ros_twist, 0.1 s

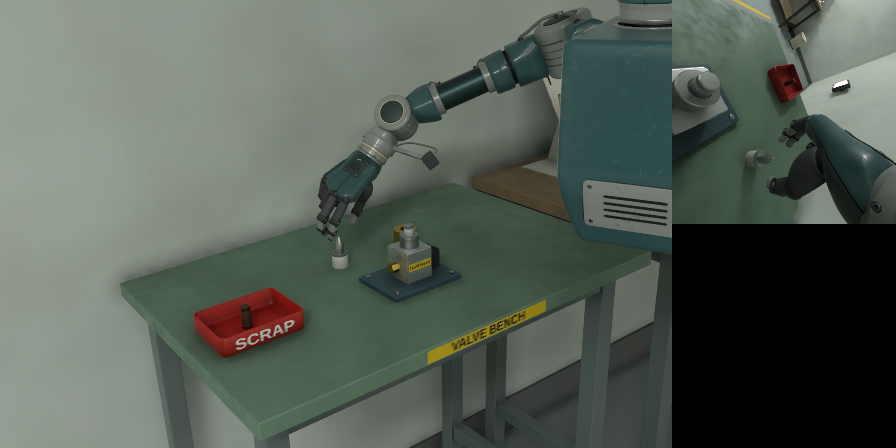R 608 -227 84, 38 -4 -92, 11 99 0, 53, tips 15 13 125, 23 81 126, 6 81 126, -10 40 66, -21 39 59. Base. Camera -107 854 604, 52 -77 -37, -84 -54 -6

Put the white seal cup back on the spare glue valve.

twist: {linear: {x: 0.000, y: -0.004, z: -0.008}, angular: {x: 0.00, y: 0.00, z: 0.00}}
gripper: {position: 0.051}
thumb: {thumb_x: 0.000, thumb_y: 0.000, thumb_z: 0.000}
index: {index_x: 0.000, index_y: 0.000, index_z: 0.000}
middle: {middle_x: 0.000, middle_y: -0.023, middle_z: 0.000}
ring: {ring_x: 0.000, ring_y: 0.000, ring_z: 0.000}
little: {little_x: 0.000, little_y: 0.000, little_z: 0.000}
cmd_vel: {linear: {x: 0.000, y: 0.000}, angular: {z: 0.00}}
